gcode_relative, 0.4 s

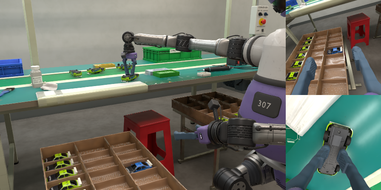R 392 -757 798, 0 0 -100, 49 -87 0, 18. L 500 -13 730, 9 -93 -35, -100 -9 0, 78. Camera 963 601 1074, -42 -87 -27, -90 44 -2

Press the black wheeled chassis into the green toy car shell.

T1 G91 G1 X-3.3 Y-2.0 Z12.5 A0.0 B0.0 C0.0 S18.0
T2 G91 G1 X0.0 Y-0.1 Z0.0
